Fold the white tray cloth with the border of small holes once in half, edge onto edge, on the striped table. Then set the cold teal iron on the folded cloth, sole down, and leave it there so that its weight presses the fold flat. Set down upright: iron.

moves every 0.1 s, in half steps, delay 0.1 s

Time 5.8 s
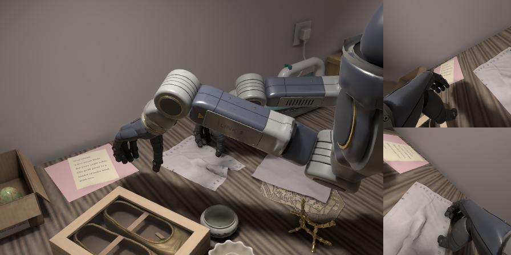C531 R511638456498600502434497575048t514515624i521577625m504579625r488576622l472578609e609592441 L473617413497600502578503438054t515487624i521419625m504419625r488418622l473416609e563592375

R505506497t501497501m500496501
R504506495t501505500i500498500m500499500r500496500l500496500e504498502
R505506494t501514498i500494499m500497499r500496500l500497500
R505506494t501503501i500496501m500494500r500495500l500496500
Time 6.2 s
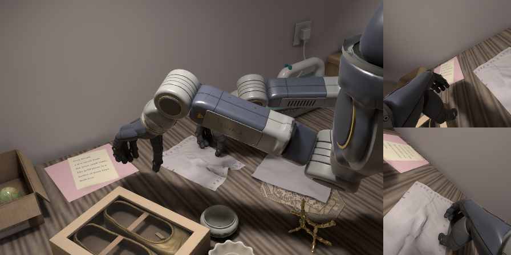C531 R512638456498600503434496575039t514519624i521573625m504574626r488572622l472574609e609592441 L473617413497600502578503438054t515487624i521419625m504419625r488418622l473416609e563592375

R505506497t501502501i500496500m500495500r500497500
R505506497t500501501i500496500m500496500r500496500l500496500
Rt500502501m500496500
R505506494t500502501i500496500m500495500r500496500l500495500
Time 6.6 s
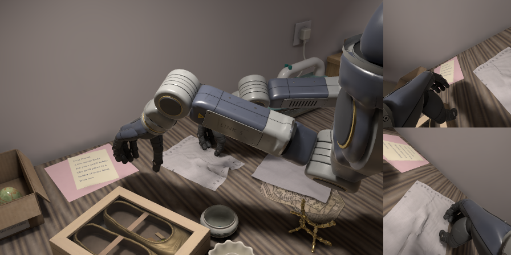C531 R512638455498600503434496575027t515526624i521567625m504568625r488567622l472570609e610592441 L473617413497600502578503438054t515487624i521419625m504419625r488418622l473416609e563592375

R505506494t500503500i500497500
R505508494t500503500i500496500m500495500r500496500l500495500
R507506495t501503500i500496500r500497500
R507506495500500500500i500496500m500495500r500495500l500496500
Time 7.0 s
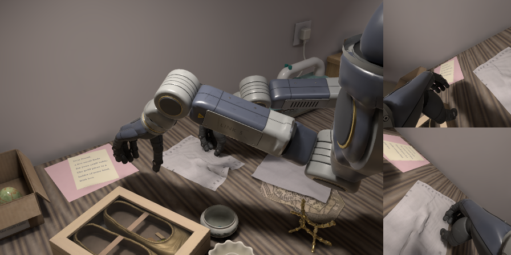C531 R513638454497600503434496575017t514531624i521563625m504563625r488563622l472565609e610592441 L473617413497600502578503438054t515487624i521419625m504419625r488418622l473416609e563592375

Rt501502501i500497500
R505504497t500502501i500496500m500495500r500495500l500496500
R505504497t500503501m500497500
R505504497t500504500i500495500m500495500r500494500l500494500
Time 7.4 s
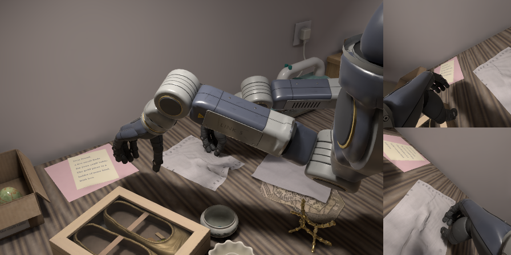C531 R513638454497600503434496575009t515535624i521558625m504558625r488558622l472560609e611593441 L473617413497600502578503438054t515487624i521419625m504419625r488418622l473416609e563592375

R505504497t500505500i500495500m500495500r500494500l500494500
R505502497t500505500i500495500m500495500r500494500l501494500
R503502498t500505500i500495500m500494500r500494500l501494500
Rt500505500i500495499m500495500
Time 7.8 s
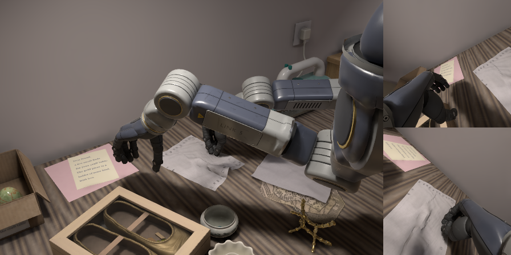C531 R514638453497600503434496575000t515539625i521553626m504552626r488551622l472553610e612593440 L473617413497600502578503438054t515487624i521419625m504419625r488418622l473416609e563592375

Rt500506500i500495499
Rt500507499
Rt501509496i499495498m500497498
Rt502520492i499489496m500494497
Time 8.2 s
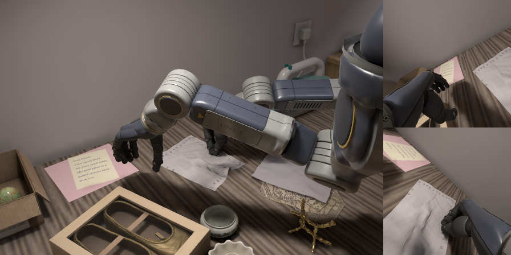C531 R514638453497600503434496575000t515541626i521551626m504548626r488547622l473549610e612593440 L473617413497600502578503438054t515487624i521419625m504419625r488418622l473416609e563592375

Rt503529486i498484493m501491495
Rt504529486i498482492
hold
Rt504525487
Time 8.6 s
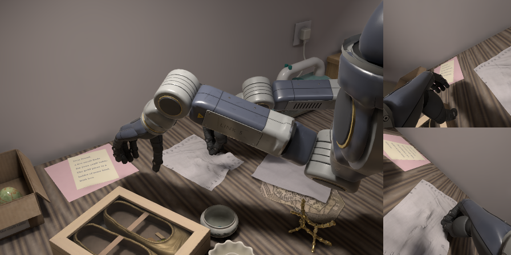C531 R514638453497600503434496575000t514546624i522551626m504545625r488547622l473549610e612593440 L473617413497600502578503438054t515487624i521419625m504419625r488418622l473416609e563592375

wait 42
R502498499t503518491i499487495m500498498r500503500l499503500
R502494499t502500498i500500499m500508500r500507499l499507500
R500488500t501485501i500506499m499520503r500517500l499517500
R500482500t500482501i500513500m500515501r500513500l500514500
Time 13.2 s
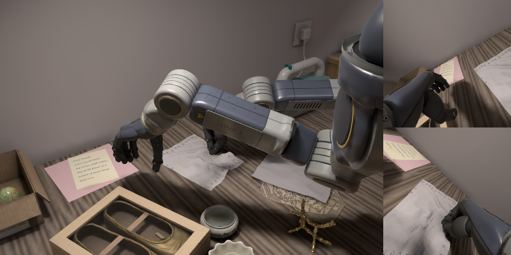C531 R514638453498600503434496575000t515546623i521553626m504547624r488550622l472552610e612593440 L473617413497600502578503438054t515487624i521419625m504419625r488418622l473416609e563592375

R499480498t500493501i500503499m500504500r500503500l501502500
R497480502500498500500t500493501i500508500m500504499r500505500l501504499
R493482505499496498500t500488501i500512500m500513500r500510500l501510500
R491486508t500479500i500522500m500520500r500517500l499518500
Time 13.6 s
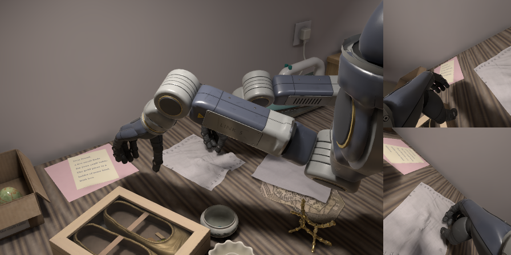C531 R514634453497600503434496575012t515533624i521560625m504560625r488561622l472562610e611592441 L473617413497600502578503438054t515487624i521419625m504419625r488418622l473416609e563592375

R491486508499496498500t500478500i500521500m500517500r500520500l500522500
R493488507m500514500r500516500
R493492505500498500500r500510500
R495494503500498500500i500502500
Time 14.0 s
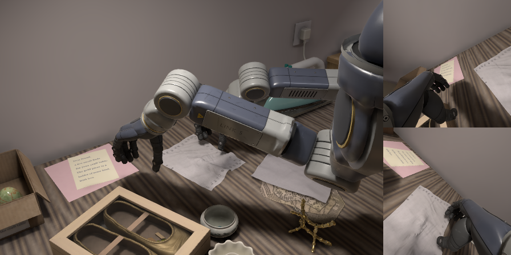C531 R512631455499600502432498573061t515508625i521585626m504583626r487585622l472588609e609589443 L473617413497600502578503438054t515487624i521419625m504419625r488418622l473416609e563592375

hold
R500498500
hold
hold
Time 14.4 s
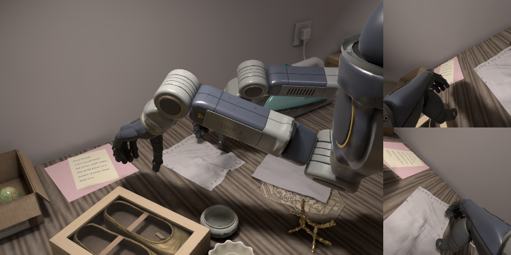C531 R511631456499600502431498573064t515507625i521586626m504586626r487587622l472589609e609589443 L473617413497600502578503438054t515487624i521419625m504419625r488418622l473416609e563592375

R503508501t500503500i500497500m500497500r500497500l500497500
R505520504499500498500t501506500m500498500
R505528504t500502500i500498500m500498500
R501528502t500507500i500497500m500497500e502504499
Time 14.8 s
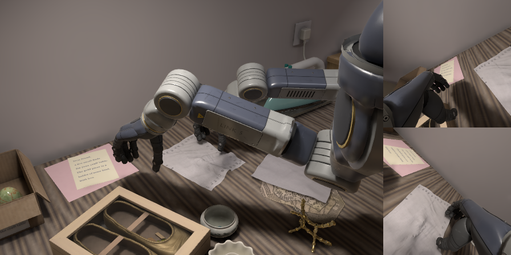C531 R511634457500600501431499573058t515511625i521584626m504584626r487584622l472586609e609590443 L473617413497600502578503438054t515487624i521419625m504419625r488418622l473416609e563592375

R502526499t500499500i500499500m500499500e502502499
R502520499
R502510499498502501500i500501500
hold
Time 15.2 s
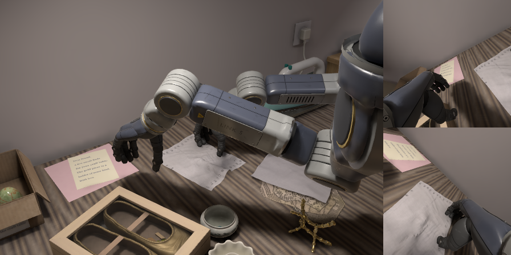C531 R511638457499600501431499573056t515512625i521582626m504583626r487584622l472586609e609590442 L473617413497600502578503438054t515487624i521419625m504419625r488418622l473416609e563592375

R502508496500500500500t500502500i500498500m500499500r500493500l500493500
Rt501508499i500495499m500497499
R504508495t501513498i500493499m500496499
Rt501513499i500494500m500495500r500497500l500498500
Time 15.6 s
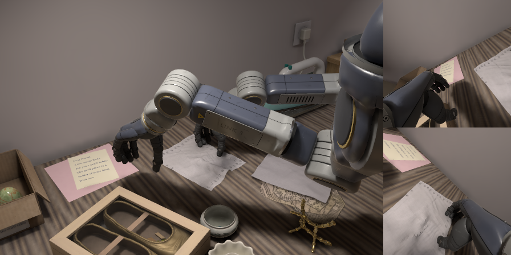C531 R511638457499600500431499573052t514514624i521579625m504581625r487578622l472579609e609590442 L473617413497600502578503438054t515487624i521419625m504419625r488418622l473416609e563592375

Rt502515499i500494500m500495500r500497500l500497500
Rt501507500m500495500r500495500l500496500
R503508498t500503500l500496500
R505508497t500498500i500499500r500499500l500499500
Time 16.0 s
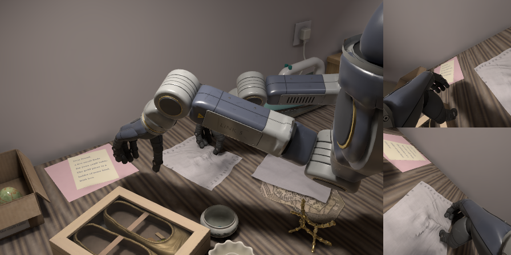C531 R511638457499600501431499573034t515526623i521574625m504576625r488574622l472576609e609591442 L473617413497600502578503438054t515487624i521419625m504419625r488418622l473416609e563592375

Rt500494501i500502500m500501500r500503500l500503500
Rt500490501i500504500m500502500r500505500l500505500
R505506497t499489502m500503501
Rt499488502i500504501
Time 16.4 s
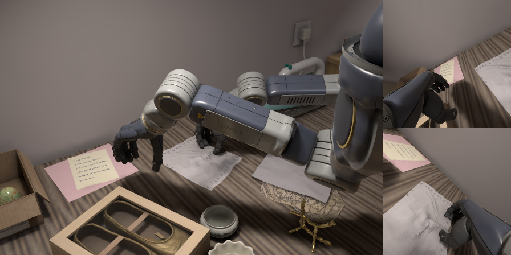C531 R512639457499600501431499573036t516525623i521575625m504576625r487576622l472578609e610591442 L473617413497600502578503438054t515487624i521419625m504419625r488418622l473416609e563592375

Rt499488502
Rt500491501i500498500m500499500r500498500l500498500
Rm500498500
R505510494t500499500i500499500m500499500r500495500l500495500
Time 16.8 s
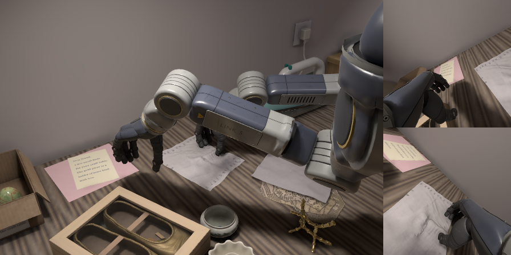C531 R512638457499600500431499573043t515519624i521577625m504577625r488576622l472578609e610591442 L473617413497600502578503438054t515487624i521419625m504419625r488418622l473416609e563592375

Rt501511498i500495499m500497499
Rt502522495i500490498m500495498
Rt503528492i500486497m500493498r500498500l500498500
Rt502523493i500488498m500493499r500497500l500497500
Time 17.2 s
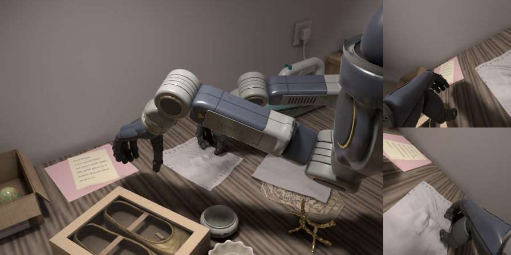C531 R512639456499600500431499573023t516533622i521570624m504573624r488572622l472574609e610591442 L473617413497600502578503438054t515487624i521419625m504419625r488418622l473416609e563592375

R505504497t501510497m500494500r500495500l500495500
Rt499497503i500498501r500494500l500494500
Rt498474508i500510503m500504503r500502500l500502500
Ri500513503m500506503
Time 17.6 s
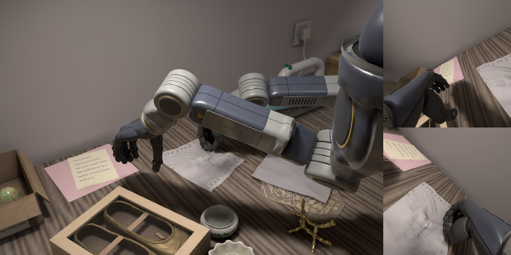C531 R512639456499600501431498573004t517545619i521561623m504566623r488567622l472569609e610591442 L473617413497600502578503438054t515487624i521419625m504419625r488418622l473416609e563592375

Rt499484504i501511503m500504503r500502500l500502500
R503506498t499491502i501508502
Rt500500501i500501500m500501500r500493500l500493500
R505508497t500506499i500496499m500498499
